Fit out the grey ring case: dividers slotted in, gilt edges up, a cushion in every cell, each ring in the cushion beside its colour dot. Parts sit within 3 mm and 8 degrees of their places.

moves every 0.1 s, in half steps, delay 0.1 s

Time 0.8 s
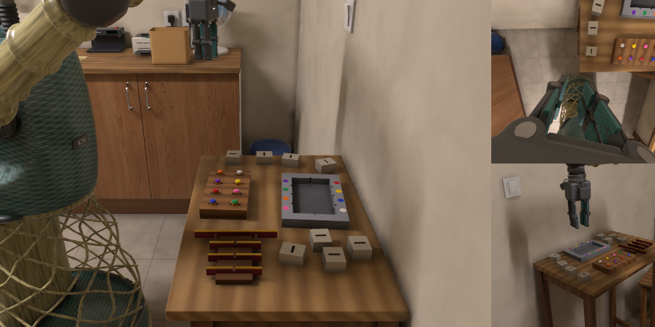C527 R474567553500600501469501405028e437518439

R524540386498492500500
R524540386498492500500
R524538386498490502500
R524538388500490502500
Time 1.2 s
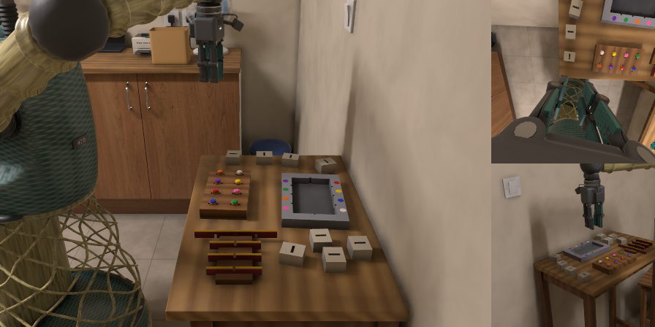C527 R479576528500600501475501403028e431527418

R524538388500492500500
R524540386498492500500
R524540386498490500500
R524538388498490500500
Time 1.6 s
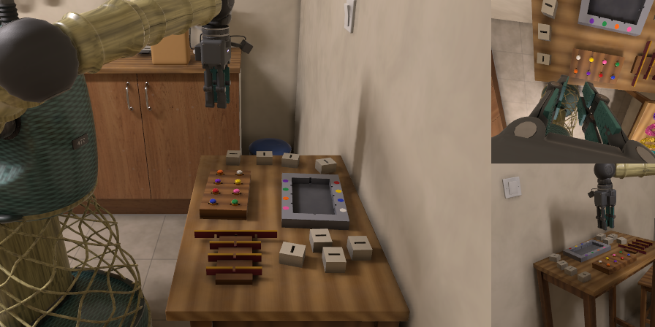C527 R484585503500600501482501402028e423537400

R524540388498492500500
R524540386498492500500
R524540386498490500500
R524538386498490500500
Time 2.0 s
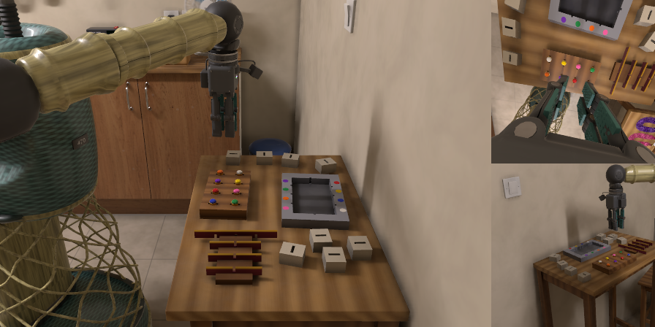C527 R489594478500600501489501401028e413547386

R524538388500492500500
R524540388500492500500
R524540388498492500500e462542461
R522542394498494500500
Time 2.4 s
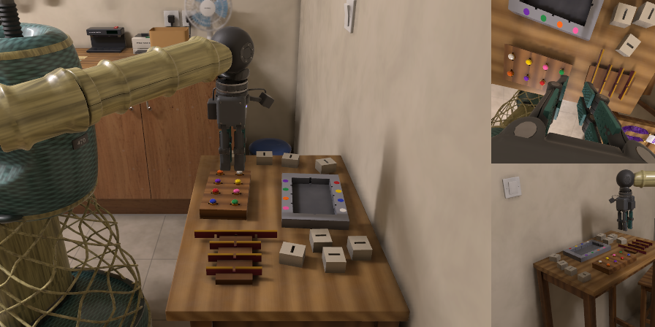C527 R494603453500600501496501400028e403556376

R520542408498496500500
R515542427498496500500
R510536453
R506532479
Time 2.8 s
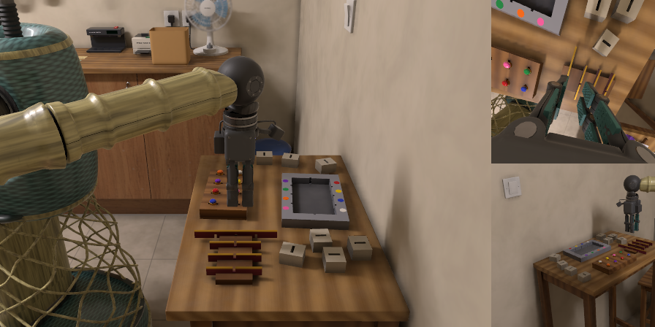C527 R497612436500600501498501400028e397562371

R503520494
R500508500
hold
hold
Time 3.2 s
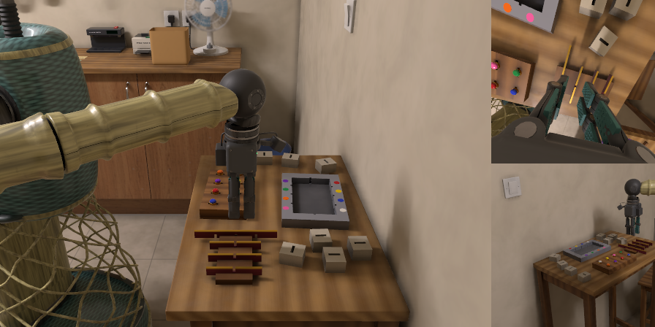C527 R497615435500600500498500400028e397563370

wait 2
R502498502
hold
R500498502
R500498502
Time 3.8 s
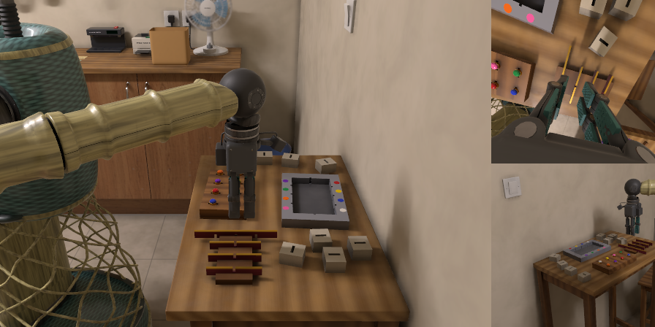C527 R498614436500600500498500400028e397563371

hold
hold
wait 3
R486524489
R473550479
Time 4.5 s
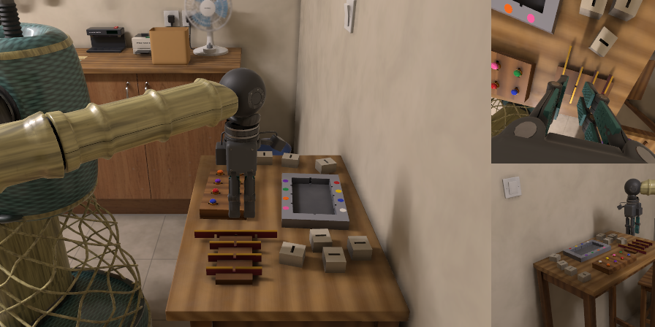C527 R497616435500600500498500400028e396564370

R479560482
R493556495e493530491
R501546504
R499534504
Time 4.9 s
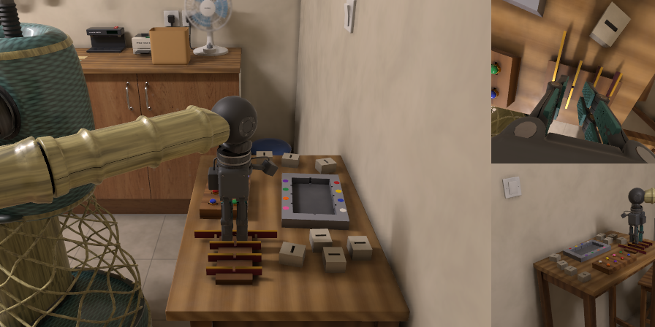C527 R494628433500600500498500400028e394569367

R498526500
R500520500
R502512502
R500506502
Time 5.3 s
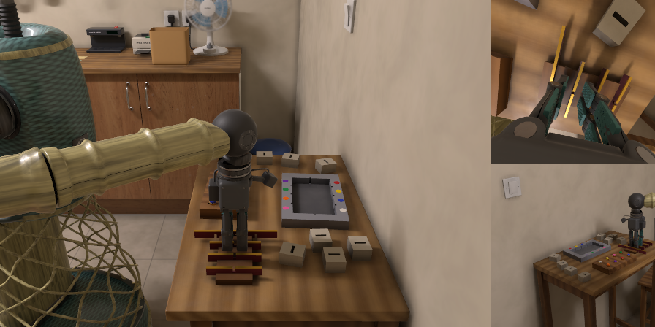C527 R494633433500600500498500400028e394571367

hold
R500500500
R500500500500500500472
hold
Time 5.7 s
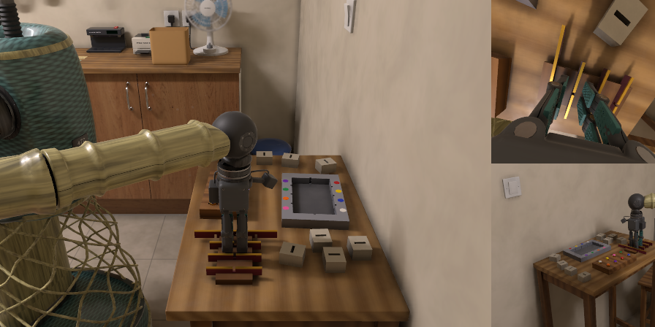C527 R494633433500600500498500400027e394571367

R500498502
hold
hold
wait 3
R500478500
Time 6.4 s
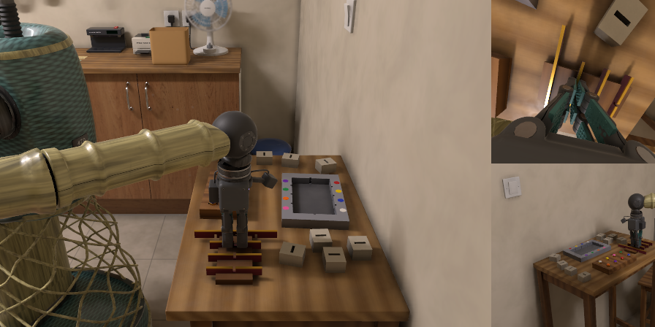C527 R494633433500600500498500400003e394571367

R505456507
R525442533
R550442563e562474539
R568462587500502502500e586480556
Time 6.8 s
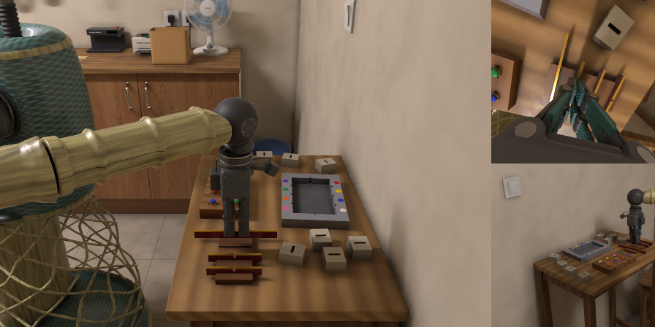C527 R498624437500600500498500400003e401566372

R577484597500504500500e598488568
R580496601
R580500601500504498500
R581500604
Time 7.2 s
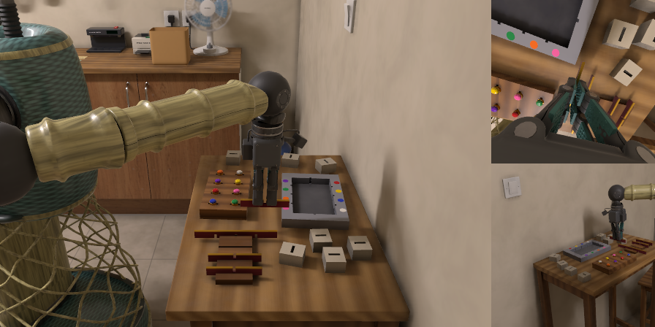C527 R514620458499600500496500400003e422563388

R581502604498504498500
R580504601
R575506596500502498500e575510592
R563514582500502498500
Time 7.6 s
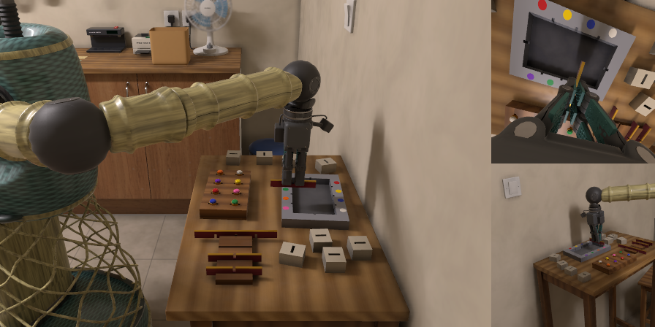C527 R532620480499600500494500400003e441563409

R550524563501502496500
R532528538501502496500
R513528517
R504518503
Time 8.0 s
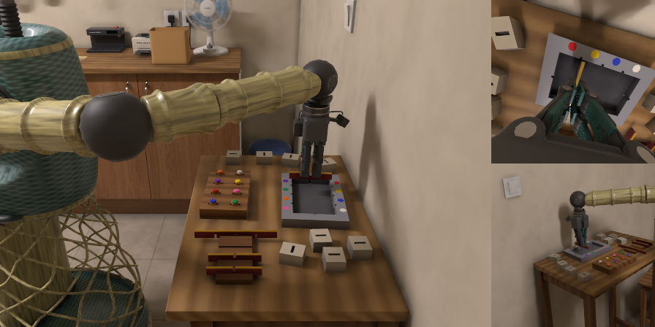C527 R541625492499600500492500400003e447566418

hold
hold
hold
hold
hold
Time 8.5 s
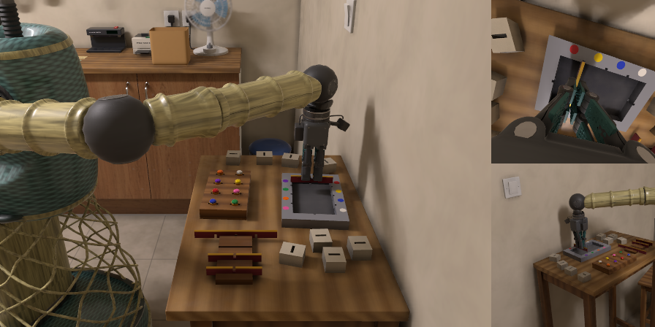C527 R542627492500600500492500400003e447567418

hold
R498500498
hold
hold
hold
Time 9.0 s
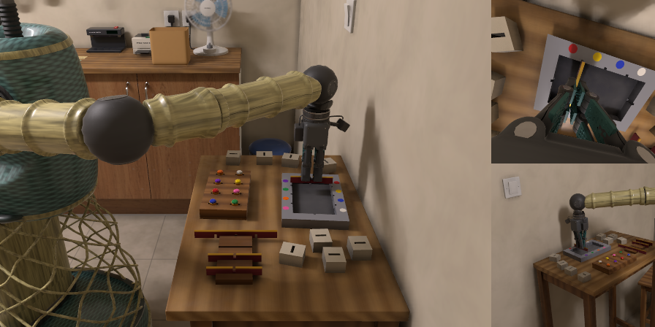C527 R542627491500600500492500400003e447567417

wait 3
R500504500500502500500
R502510500502502498500
R502514498
R500512498
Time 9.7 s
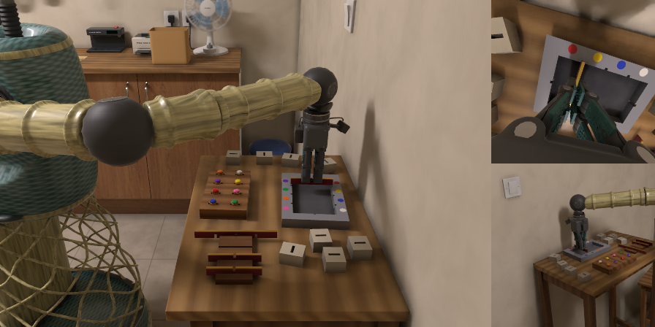C527 R542629491501600501491501400003e447568417

R498512502
R498516502
R500516500
R500514500
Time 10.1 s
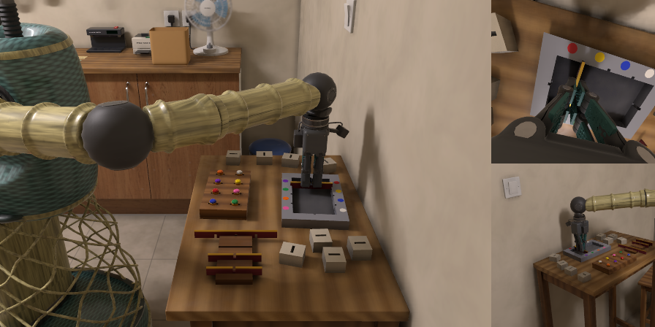C527 R542632491501600501491501400003e447569416

R500512502
R498508502
R498504500
hold
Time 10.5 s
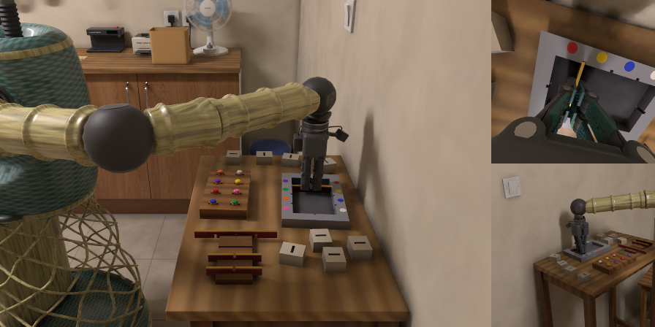C527 R542633491501600501491501400003e447570416

hold
R500502500500500500510
R500502500500500500508
hold
hold
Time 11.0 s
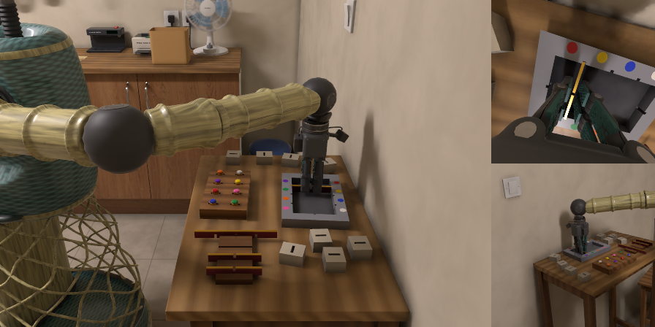C527 R542634491501600501491501400014e447570416

hold
hold
R498480500498500500514
R495460493
R477448470
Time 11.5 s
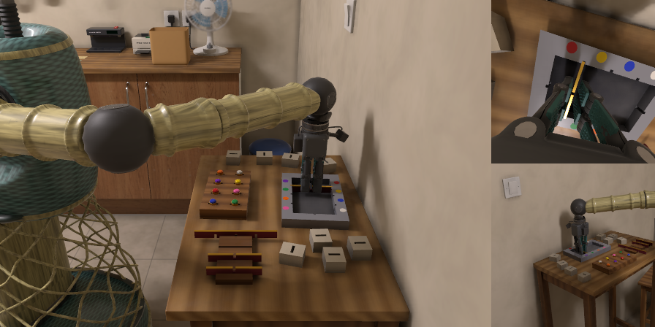C527 R541631491501600501491501400022e447568416

R458450440
R442466415502498500500
R436486404502496502500
R432496401e426504412
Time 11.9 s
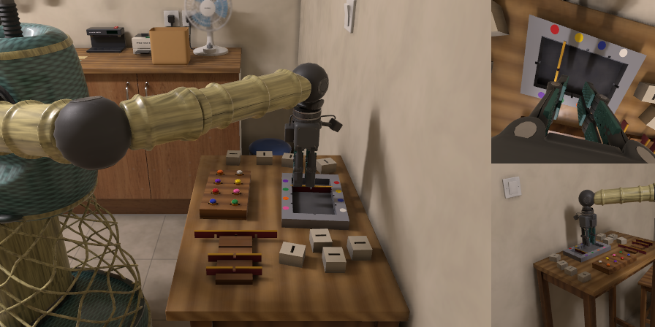C527 R531622477501600501492501400028e434564400

R430498399500498502500e422510413
R430500399500496502500
R432500401500496502500
R432500401500496502500
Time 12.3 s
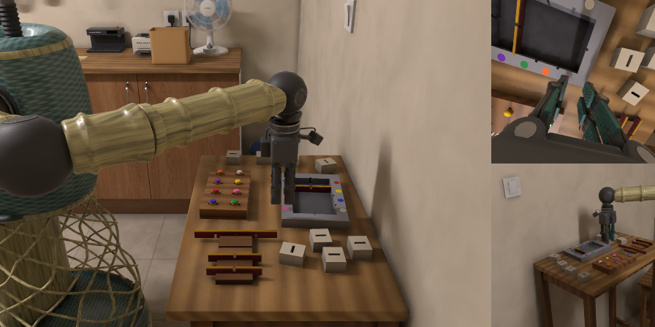C527 R517622455501600501495501400028e417565383

R432500401
R432502403500498502500e413514440
R437506408500496502500
R447512422
